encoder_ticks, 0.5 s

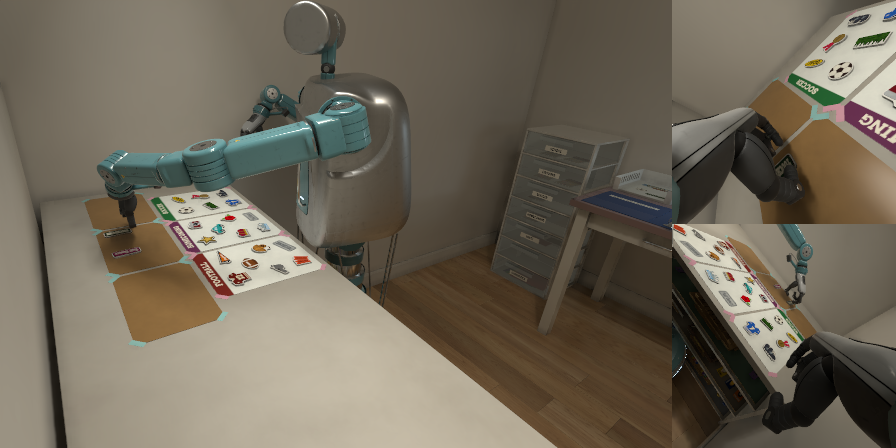R joints -29 45 60 133 92 -89 -33, 286 -410 132, 0 0 -100, 76 65 0, 28, tips 16 17 106, 16 77 108, 6 43 74. L joints 83 8 -87 47 101 -49 -39, 620 -3 26, -1 -1 -100, -37 93 0, 21, tips 17 -21 107, 17 -72 108, 6 -44 74. Torso joints 262. Base. Camera 282 1113 535, -20 -89 -41, -98 19 7
1717,2559,2730,3558,3097,1034,1677,28,16,17,106,16,77,108,6,43,74,2997,2139,1056,2583,3201,1494,1605,21,17,-21,107,17,-72,108,6,-44,74,262,0,0,2048

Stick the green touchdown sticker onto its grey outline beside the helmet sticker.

1717,2559,2730,3558,3098,1034,1676,28,16,17,106,16,77,108,6,43,74,2996,2105,1056,2516,3186,1511,1627,22,17,-21,107,17,-72,108,6,-44,74,262,0,0,2048
